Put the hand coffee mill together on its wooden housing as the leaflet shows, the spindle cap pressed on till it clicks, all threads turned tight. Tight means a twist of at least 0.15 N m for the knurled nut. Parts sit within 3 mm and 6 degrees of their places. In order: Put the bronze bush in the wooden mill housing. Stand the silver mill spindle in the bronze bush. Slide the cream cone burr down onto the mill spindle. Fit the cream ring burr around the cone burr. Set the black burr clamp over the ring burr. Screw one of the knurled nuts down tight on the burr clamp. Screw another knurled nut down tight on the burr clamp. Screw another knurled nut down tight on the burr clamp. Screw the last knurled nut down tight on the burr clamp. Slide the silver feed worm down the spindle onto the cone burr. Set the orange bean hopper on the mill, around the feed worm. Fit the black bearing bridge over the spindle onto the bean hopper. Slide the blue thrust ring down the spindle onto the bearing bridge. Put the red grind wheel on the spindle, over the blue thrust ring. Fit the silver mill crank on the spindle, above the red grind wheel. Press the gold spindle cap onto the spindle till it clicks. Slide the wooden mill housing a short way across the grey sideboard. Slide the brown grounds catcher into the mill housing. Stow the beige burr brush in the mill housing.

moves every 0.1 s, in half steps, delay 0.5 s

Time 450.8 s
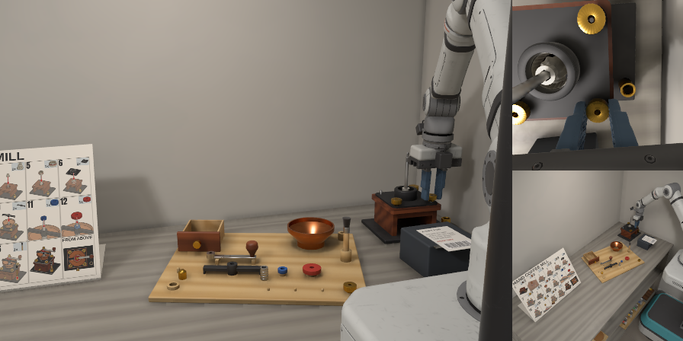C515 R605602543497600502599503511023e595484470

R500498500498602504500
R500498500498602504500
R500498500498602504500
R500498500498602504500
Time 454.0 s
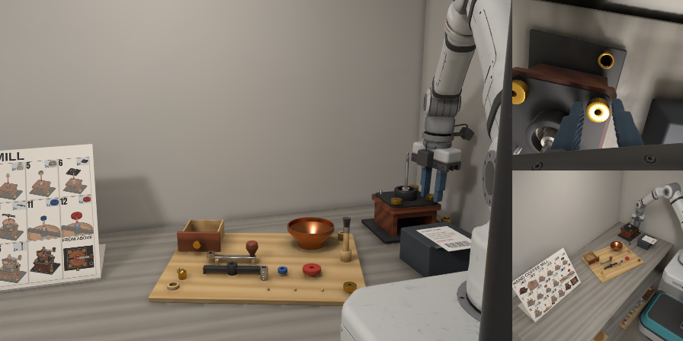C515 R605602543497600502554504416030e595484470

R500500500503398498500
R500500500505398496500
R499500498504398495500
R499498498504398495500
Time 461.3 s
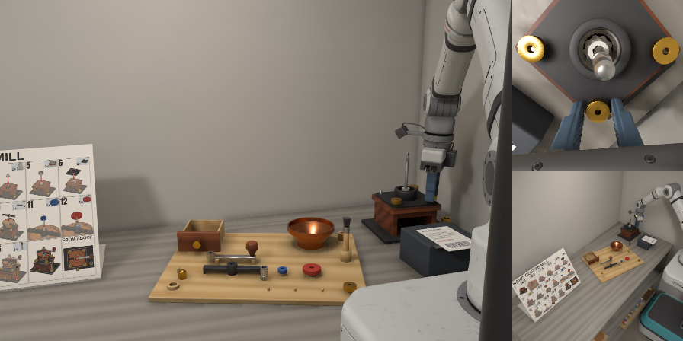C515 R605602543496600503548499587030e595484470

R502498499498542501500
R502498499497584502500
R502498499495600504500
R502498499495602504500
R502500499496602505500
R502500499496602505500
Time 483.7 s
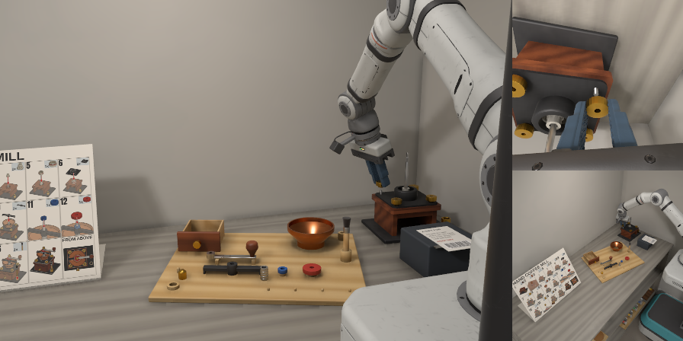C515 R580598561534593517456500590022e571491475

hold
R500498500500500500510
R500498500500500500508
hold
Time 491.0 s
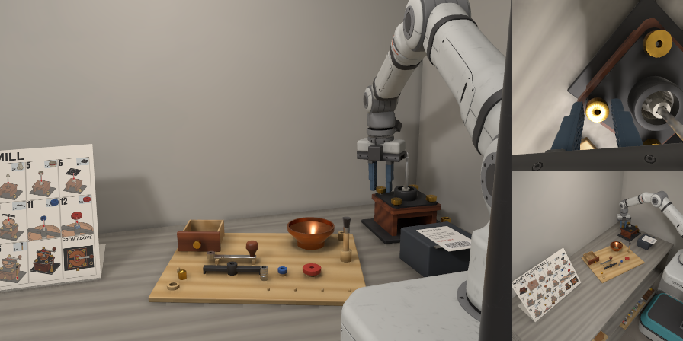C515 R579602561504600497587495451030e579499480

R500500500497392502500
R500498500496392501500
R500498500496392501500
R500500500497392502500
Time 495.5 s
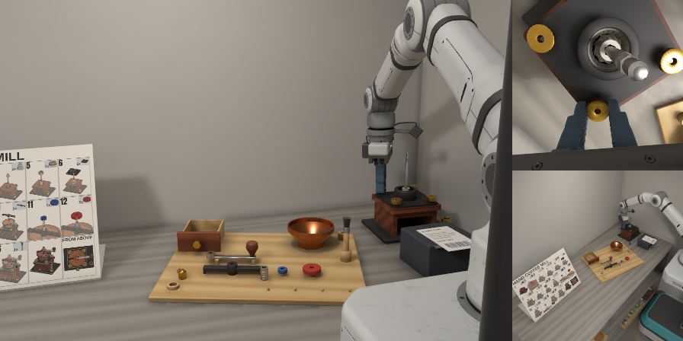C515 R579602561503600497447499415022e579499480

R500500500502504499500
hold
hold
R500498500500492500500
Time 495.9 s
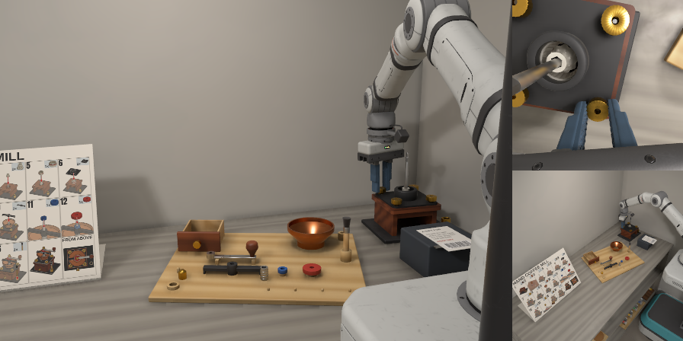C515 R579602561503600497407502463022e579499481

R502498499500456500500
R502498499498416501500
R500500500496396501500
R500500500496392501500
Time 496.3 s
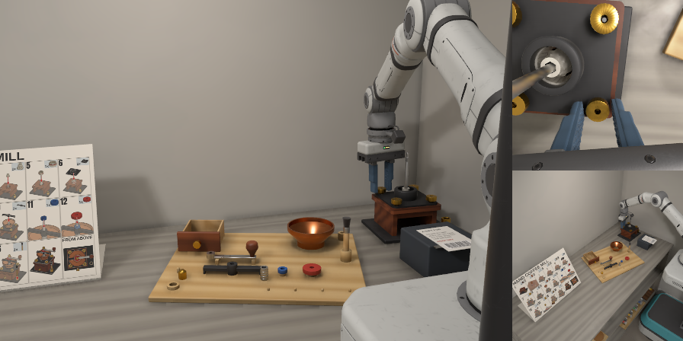C515 R579602561503600497406502467030e579499480

R500500500497392502500
R500498500497392502500
R500498500496392501500
R500500500496392501500
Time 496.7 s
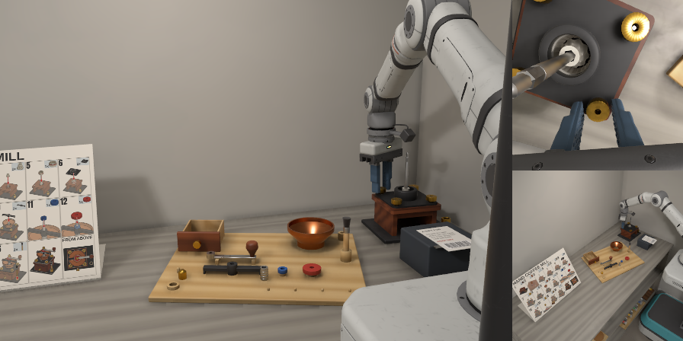C515 R580602561504600498433501425030e579499480

R499500498495392504500
R502500499495392504500
R502500499496392501500
R500500500496392501500
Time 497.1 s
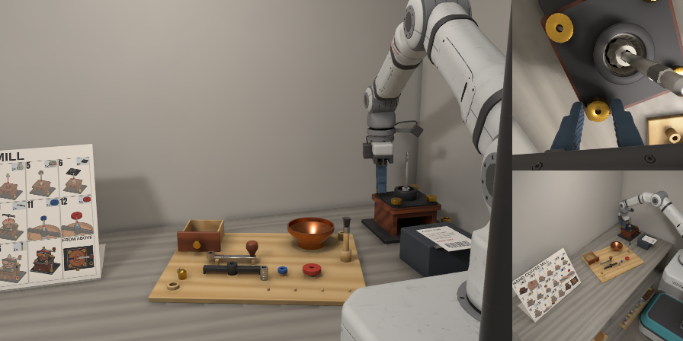C515 R580602561504600498507498400030e579499480

R500498500497392502500
R500498500497394502500
R500498500497394502500
R499500498496392501500
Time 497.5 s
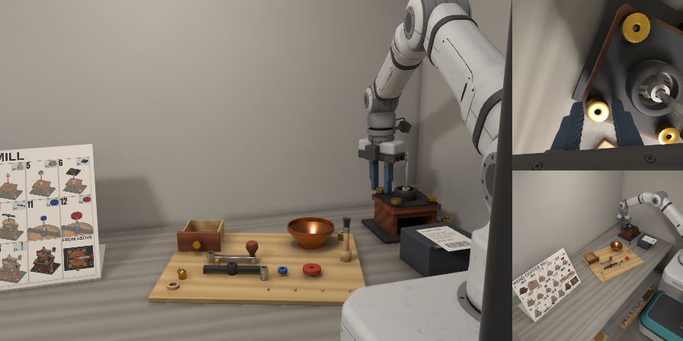C515 R580602561504600497576496435030e579499480

R500500500496392501500
R500500500497392502500
R500500500497392502500
R502500499496392501500
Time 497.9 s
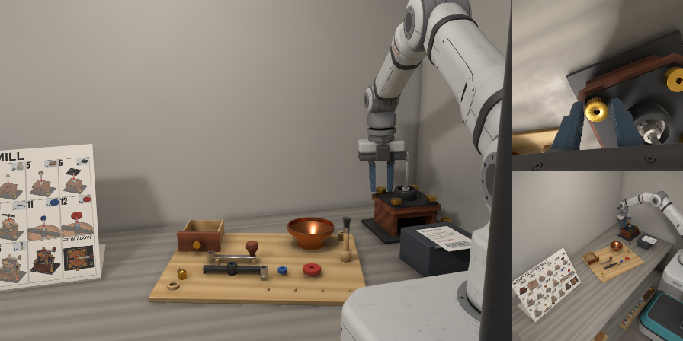C515 R579602561503600498600497508030e579499480

R500498500496392501500
R500498500497392502500
R500498500497392502500
R502500499497392502500
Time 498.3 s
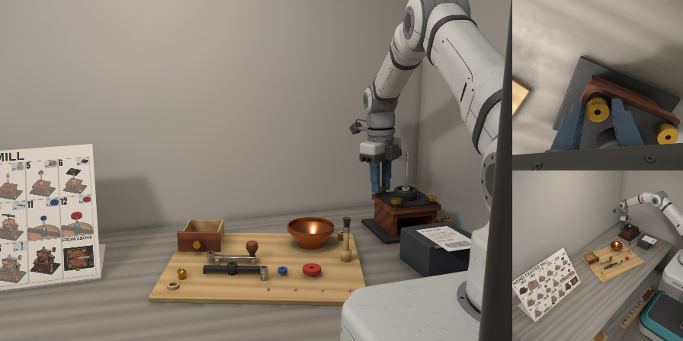C515 R580602561503600498564500577030e579499480

R500500500496392501500
R500500500496400501500
R499500498498436501500
hold
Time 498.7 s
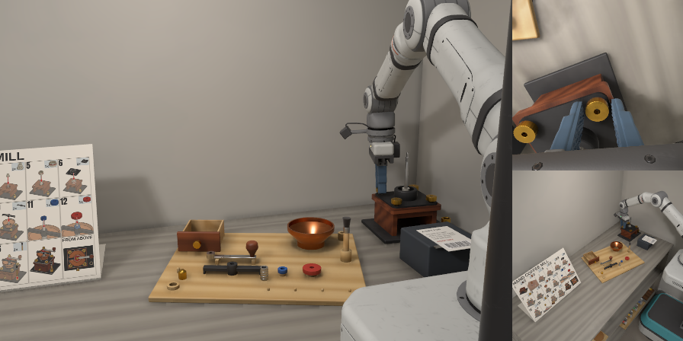C515 R580602561504600498500502600030e579499480

hold
R500498500500500500484
hold
hold
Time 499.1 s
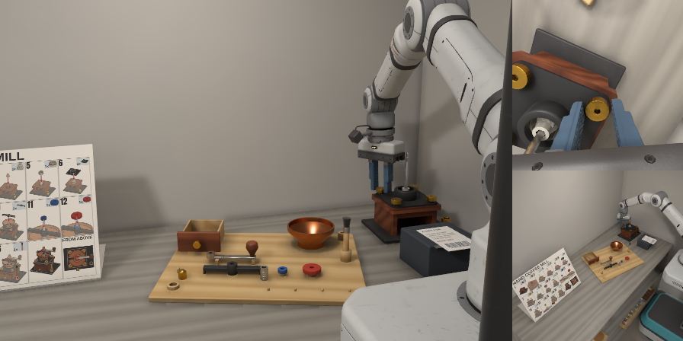C515 R579602561504600497433505574030e579499480

hold
hold
hold
hold
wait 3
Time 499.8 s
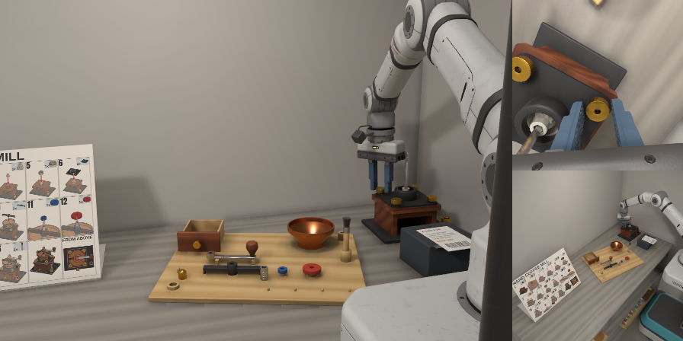C515 R579602561504600498429504571030e579499480

R500500500502544499500
R500500500502588499500
R500500500504606499500
R500500500506608498500
R500500500505608496500
R500500500503608498500
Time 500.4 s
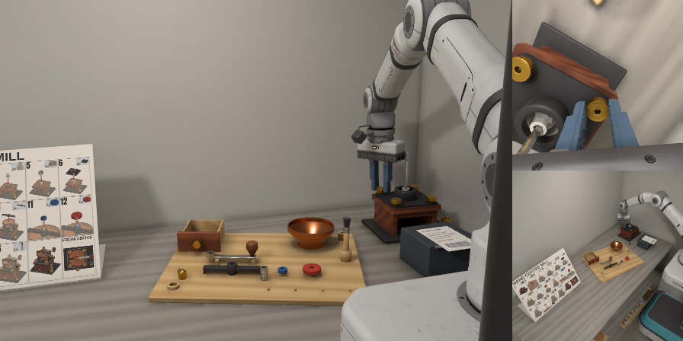C515 R579602561504600498430504571024e579499480

R500500500504608499500
R500500500506608498500
R500500500505608496500
R500498500505608496500
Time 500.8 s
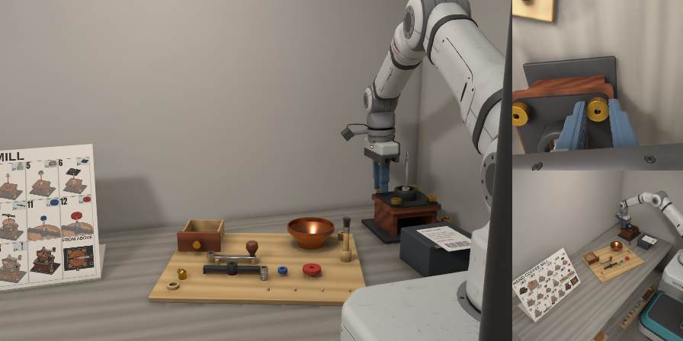C515 R579602561504600498492503600024e579499480

R500498500505608496500
R500498500506608498500
R500498500505608496500
R500498500505608496500
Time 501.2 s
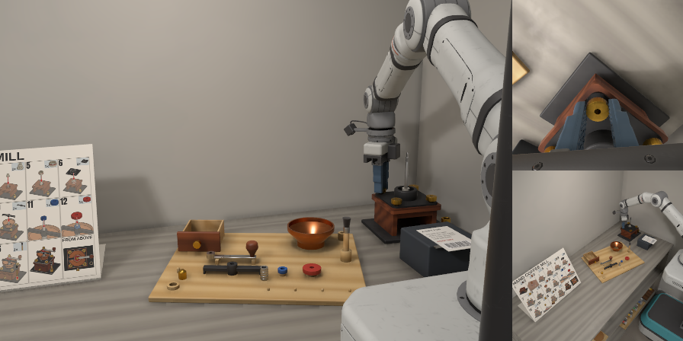C515 R579602561503600497566500575024e579499480

R500498500503608498500
R500498500503608498500
R500498500503608498500
R500498500505608496500
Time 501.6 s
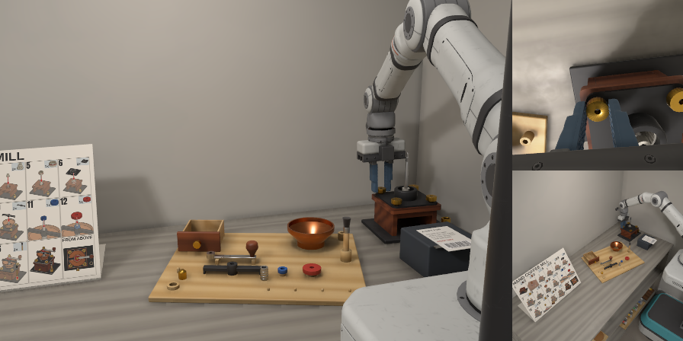C515 R579602561503600497600497506024e579499480

R500498500505608496500
R500498500503608498500
R500498500504608499500
R500498500506608498500
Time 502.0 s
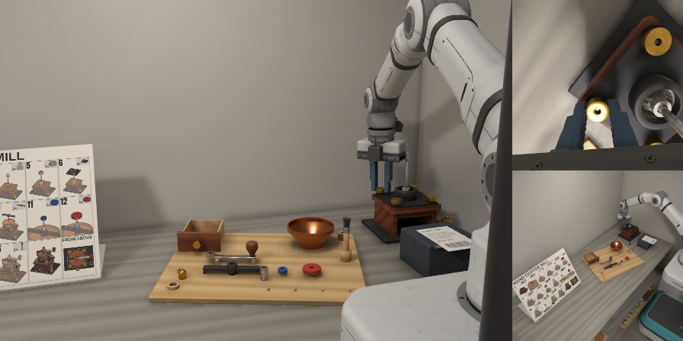C515 R579602561503600497567496426024e579499480

R500498500506608498500
R500498500505608496500
R500498500505608496500
R500498500505600496510
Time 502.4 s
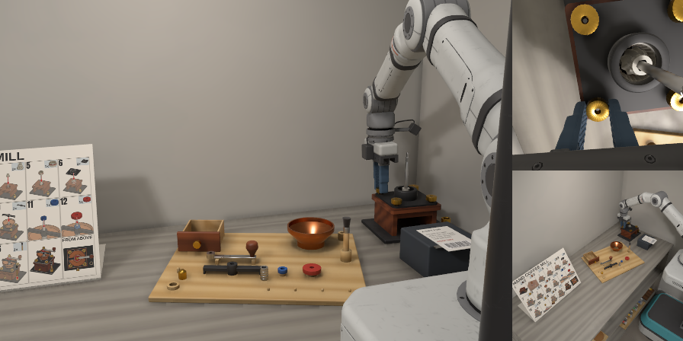C515 R579602561504600497504497400024e579499481

R500498500503564498506
hold
hold
R502500499500492500500
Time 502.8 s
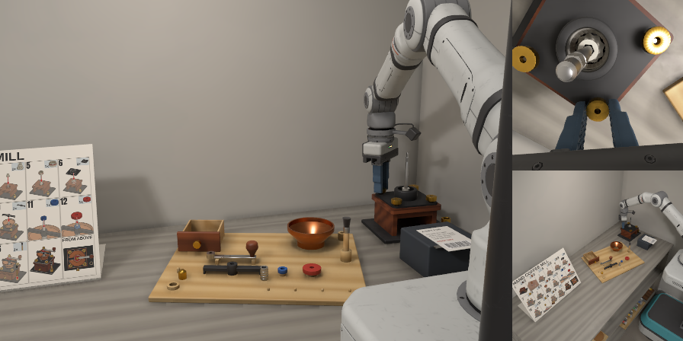C515 R579602561503600497432500427024e579499480

R502500499498456501500
R500500500498416501500
R500500500497396502500
R500500500497392502500
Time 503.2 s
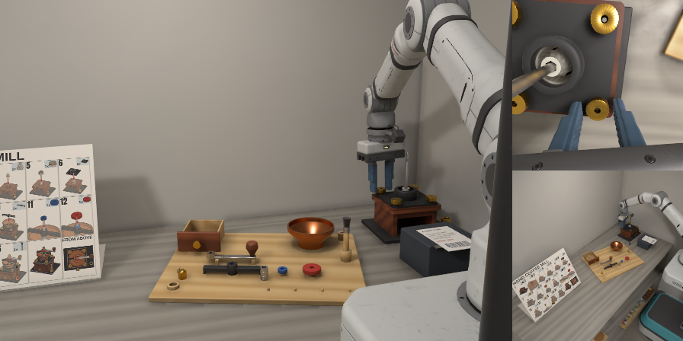C515 R579602561503600497406502467030e579499480

R502500499497392502500
R500500500496392501500
R500498500496392501500
R500500500496392501500
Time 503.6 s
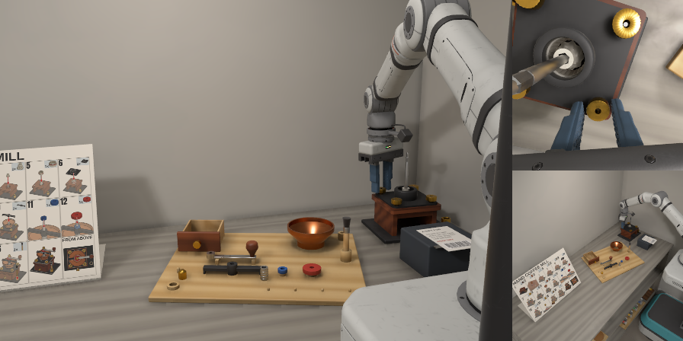C515 R579602561504600498427501432030e579499480

R502498499497394502500
R499500498495392504500
R500500500496392501500
R500500500496392501500
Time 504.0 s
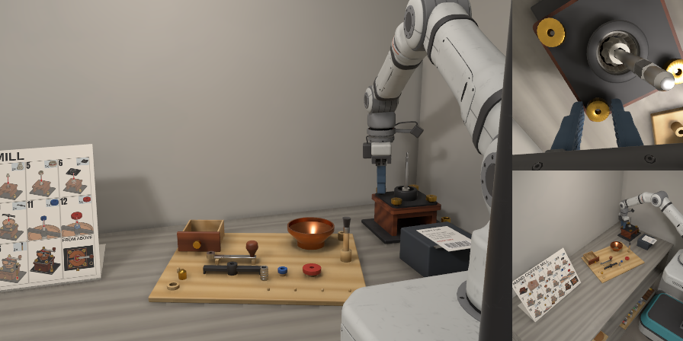C515 R580602561504600498487498401030e579499480

R500498500497392502500
R502498499497392502500
R502500499496392501500
R499500498496392501500
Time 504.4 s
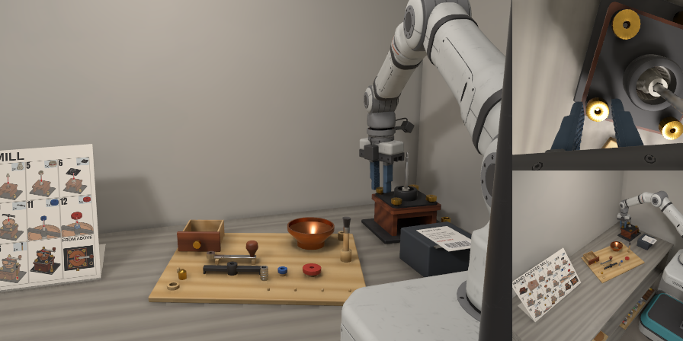C515 R580602561503600498562496421030e579499480

R499500498496392501500
R500498500497394502500
R500498500495394504500
R500500500496392501500
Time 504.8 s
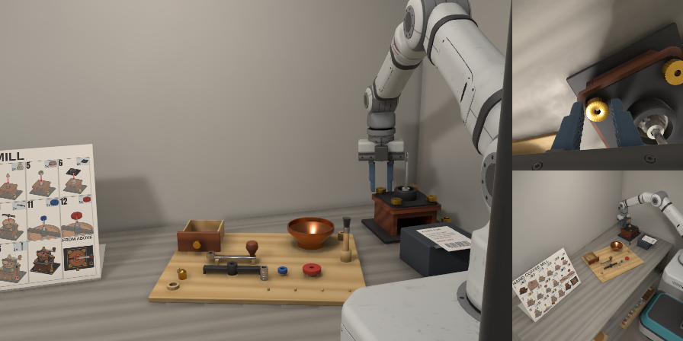C515 R580602561504600498600496499030e579499480

R500500500496392501500
R500498500497392502500
R502500499497392502500
R500500500497392502500
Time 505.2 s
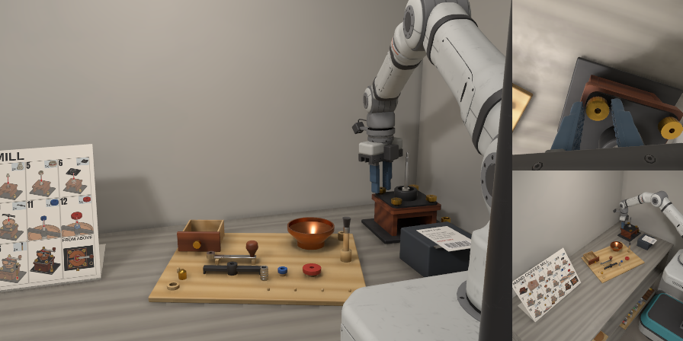C515 R579602561504600498578499563030e579499480

R500500500496392501500
R500500500496400501500
R500500500498436501500
R500498500
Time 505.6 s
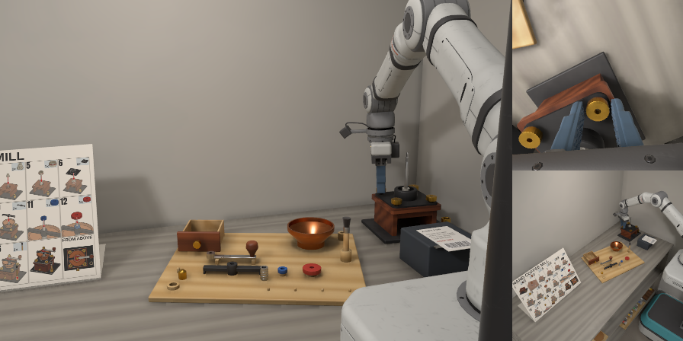C515 R579602561504600497510502599030e579499480

hold
R500498500500500500485
R500500500
hold
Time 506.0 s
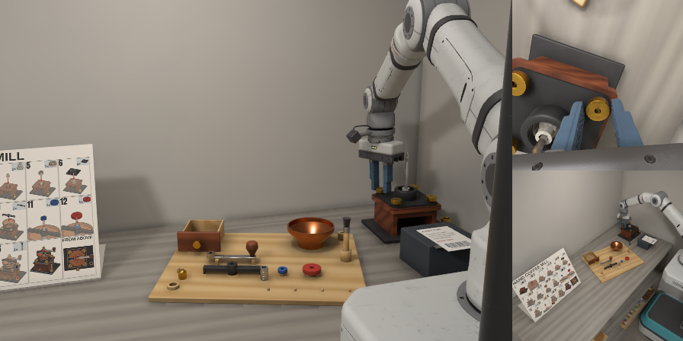C515 R580602561504600497433505574030e579499480

hold
hold
hold
hold
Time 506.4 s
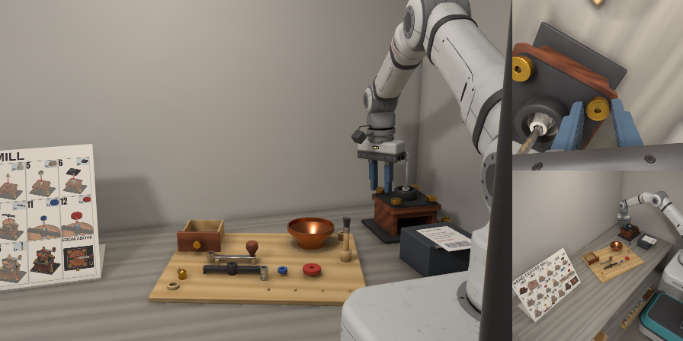C515 R580602561504600498430504571030e579499480

R500500500500500500490
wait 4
R500500500502544499500
R500500500503586498500
R500500500503604498500
R500500500504606499500
R500500500504606499500
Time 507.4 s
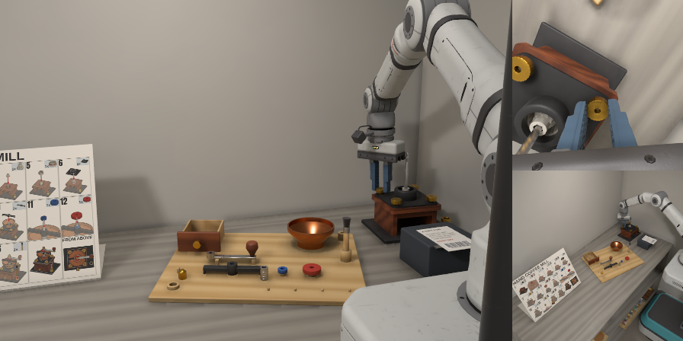C515 R580602561504600498430504571022e579499480

R500500500503606498500
R500500500503606498500
R500498500505606496500
R500498500506606498500
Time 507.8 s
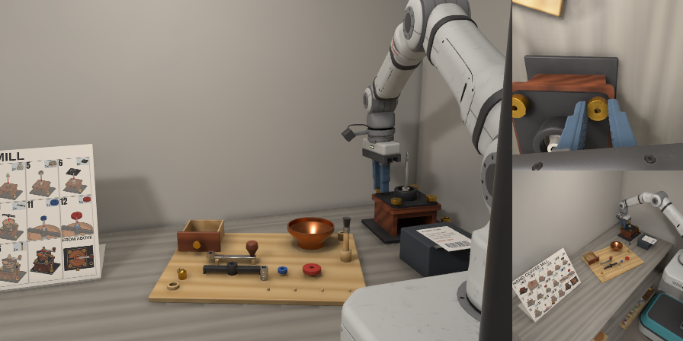C515 R580602561504600497481504598022e579499480

R500498500506606498500
R500498500505608496500
R500498500505608496500
R500498500505606496500
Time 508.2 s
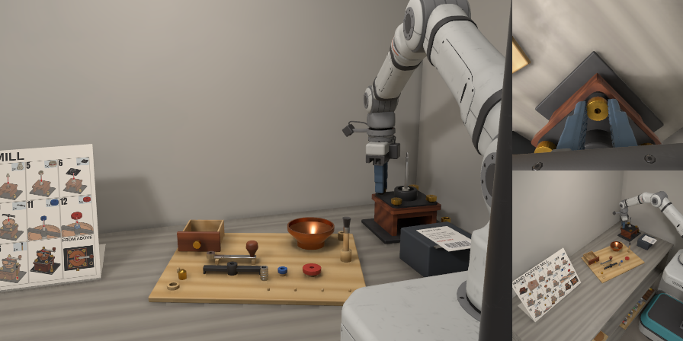C515 R580602561503600497556501583022e579499481

R500498500505606496500
R501498502503606498500
R501498502503606498500
R501498502505606496500
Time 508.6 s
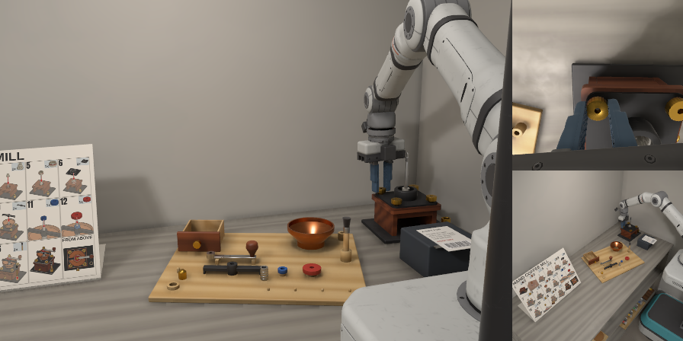C515 R579602561503600497598498519022e580499480

R501498502505606496500
R501498502505606496500
R503498500505606496500
R502498499505606496500
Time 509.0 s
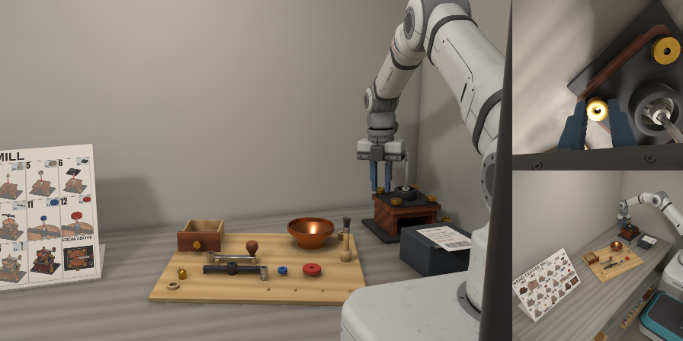C515 R579602561503600497583496445022e580499480

R502498499503608498500
R502498499503608498500
R500498500503602498500
R500500500503566498490
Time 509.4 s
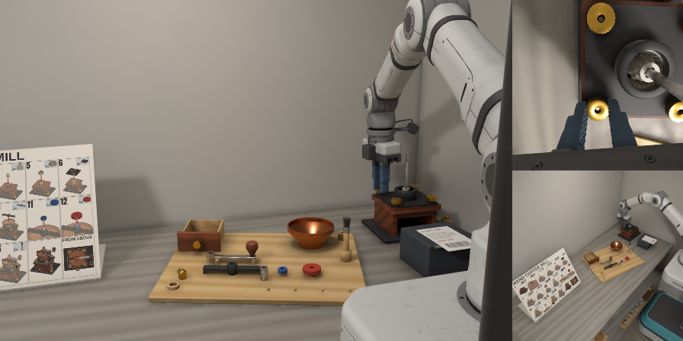C515 R579602561503600497520497402022e579499480

R500500500502526499500
hold
hold
hold
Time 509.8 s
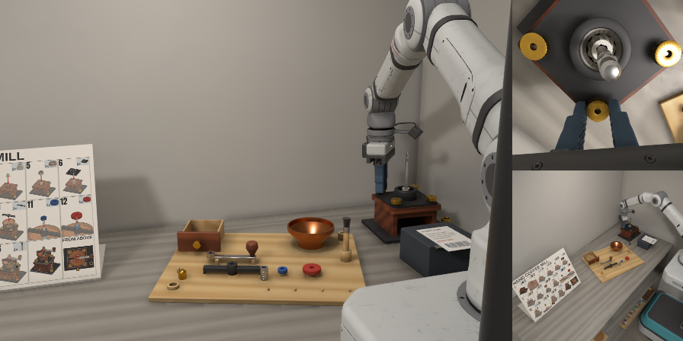C515 R580602561503600497440500420024e579499480

hold
R500500500503526500500
R500500500503548500500
R500500500502538499500
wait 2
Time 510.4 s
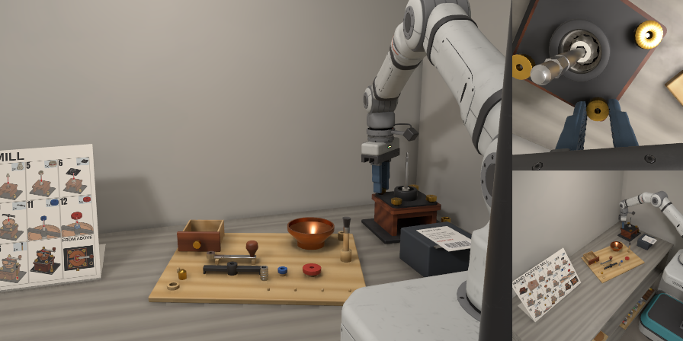C515 R579602561504600497431501427024e579499480

hold
R500500500502524499500
R500500500502544499500
R500500500502536499500
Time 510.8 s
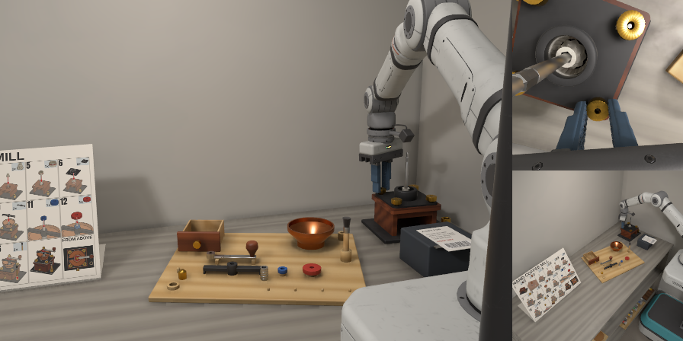C515 R579602561503600498417501445023e579499480

hold
R502498499500506500500
hold
R502498499500504500510
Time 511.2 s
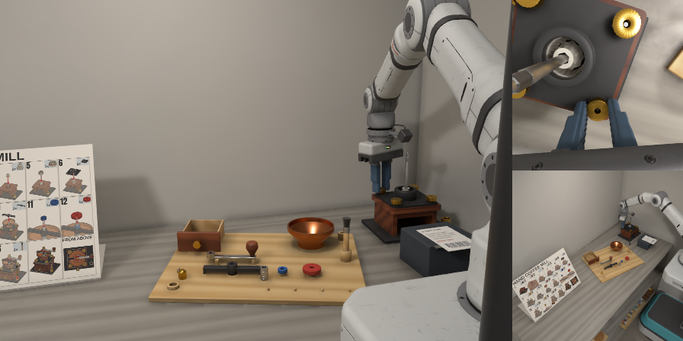C515 R579602561504600498411502454023e579499480

R502498499500502500509
hold
hold
R500496500
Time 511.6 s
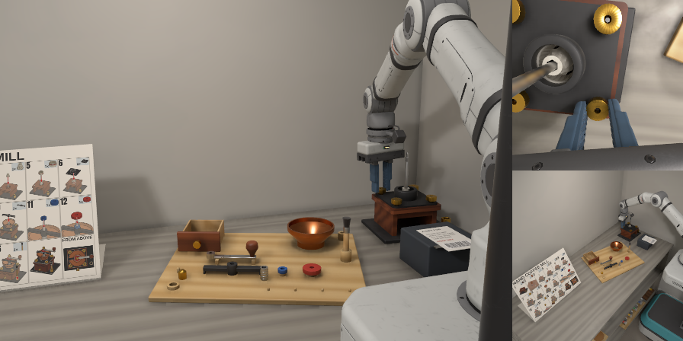C515 R579602561504600497407502464023e579499480

R498482501
R496462498
R488446487500498500500
R474444472500494500495
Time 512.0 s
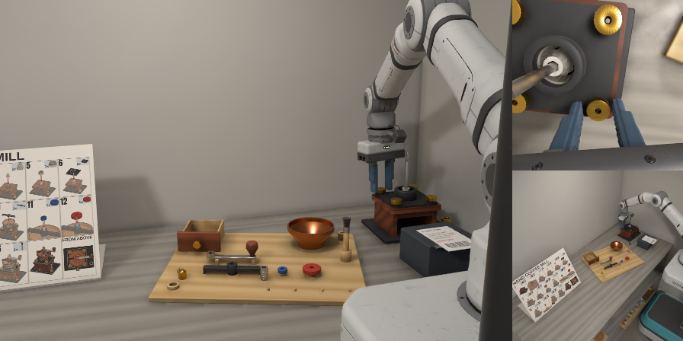C515 R580602561504600497406502465032e579499480

R453458450497488500500
R434478432496482498500
R423496423496480498500
R422506421494480499500
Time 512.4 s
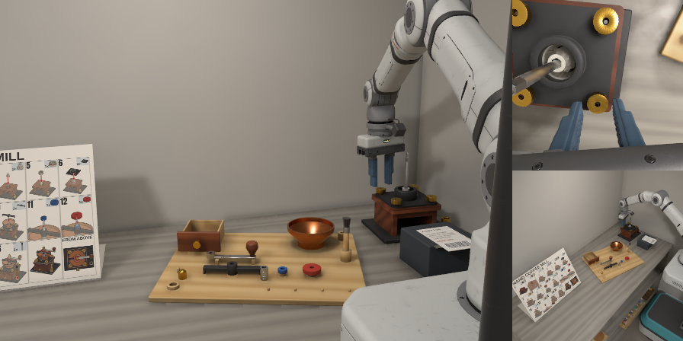C515 R579595560504600497407502465032e579495478

R425514422494480499500
R425516422494480499500
R423514423497480500500
R423514423497480500500
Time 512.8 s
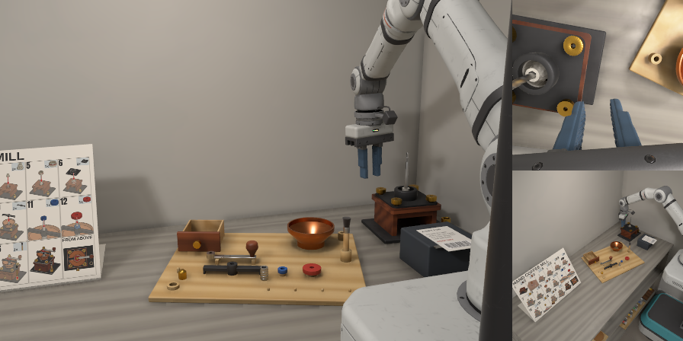C515 R568589549505600496410503456027e575486472

R425514422496480498500
R425514422494480499500
R423514423494480499500
R425516422496480498500
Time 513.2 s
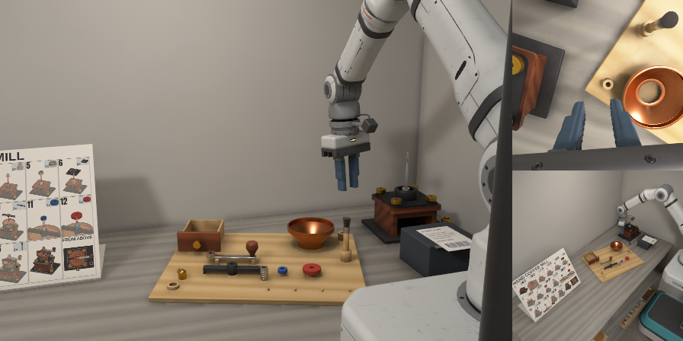C515 R552592533507600494418502443027e566478464

R423516423496480498500
R425514422496478498500
R426516423496480498500
R426520423496480498500
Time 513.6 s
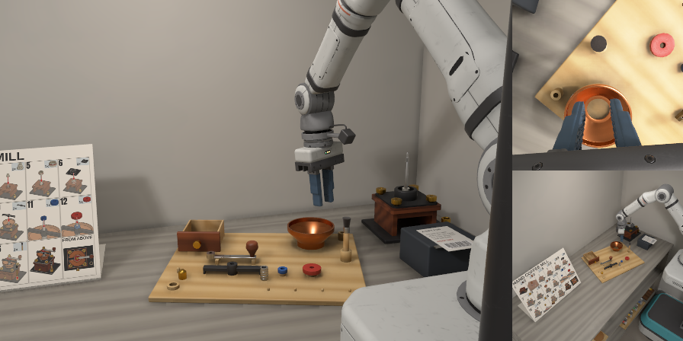C515 R533596514509599492429501430027e554474456

R429530428496482498500
R438538436499484498500
R459540458499490498500
R480536480497494500500
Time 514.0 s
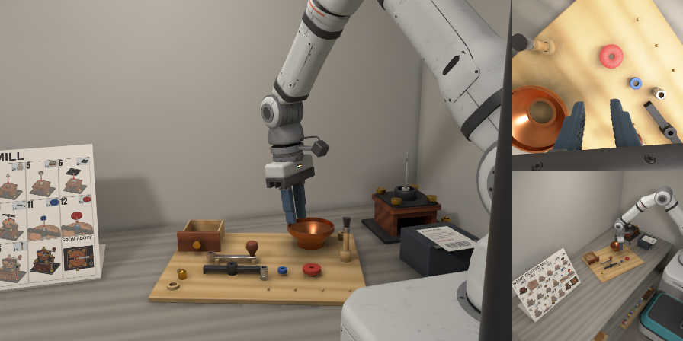C515 R519598500512599492439501421027e547473451

R494522495498498501500
hold
hold
hold
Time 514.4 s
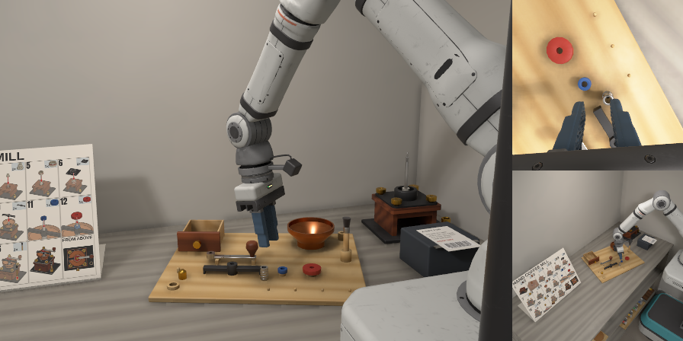C515 R504606485515598492450501413027e534476445

R501512502
R503526500
R503538500
R502540499
